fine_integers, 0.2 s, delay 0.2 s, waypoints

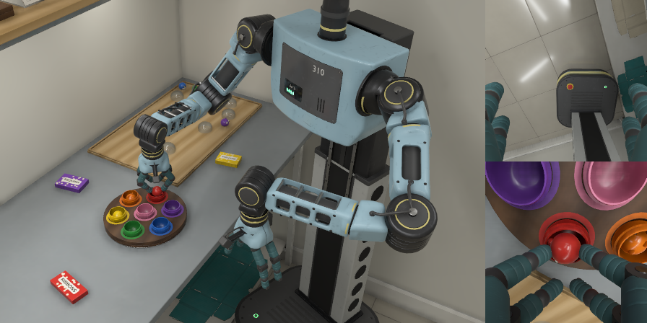R 384 -308 62, -11 -19 -98, 89 -46 -1, 23, tips 18 -20 131, 19 19 131, -19 11 129, -19 -11 129. L 411 150 135, 0 0 -100, 0 -100 0, 112, tips 19 66 131, 19 -66 131, -19 -66 131, -19 66 131. Base. Camera 986 787 1051, -52 -61 -59, -77 64 2
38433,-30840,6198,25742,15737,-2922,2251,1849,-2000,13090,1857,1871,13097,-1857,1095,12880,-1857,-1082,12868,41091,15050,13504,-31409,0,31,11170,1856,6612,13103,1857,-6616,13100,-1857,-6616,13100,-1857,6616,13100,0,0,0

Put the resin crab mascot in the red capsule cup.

38573,-30651,6203,24577,15031,-5233,776,1849,-1514,12986,1857,991,12809,-1857,1109,12878,-1857,-1082,12869,41067,15002,13525,-31417,-1,17,11170,1857,6612,13103,1857,-6616,13100,-1857,-6616,13100,-1857,6616,13100,0,-1,1
